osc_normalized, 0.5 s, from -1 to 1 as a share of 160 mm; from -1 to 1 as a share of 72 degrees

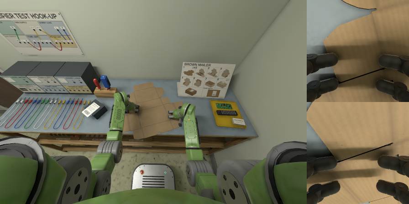R 516 -169 9, 35 12 -93, 0 99 13, 48, tips 18 -32 130, 18 32 130, -18 32 130, -18 -32 130. L 560 185 7, 22 -12 -97, 0 -99 12, 48, tips 18 32 131, 18 -32 130, -18 -33 130, -18 32 130. Base. Camera 106 1 775, 58 1 -81, 2 -100 0

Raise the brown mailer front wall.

[-0.377, 0.028, 0.000, 0.000, 0.000, 0.000, 0.24, 0.000, 0.000, 0.000, 0.000, 0.000, 0.000, 0.000, 0.000, 0.000, 0.000, 0.000, 0.000, 0.157, -0.098, -0.002, 0.000, 0.000, 0.000, 0.24, 0.000, 0.000, 0.000, 0.000, 0.000, 0.000, 0.000, 0.003, 0.006, 0.000, 0.000, 0.000, 0.000, 0.000, 0.000]
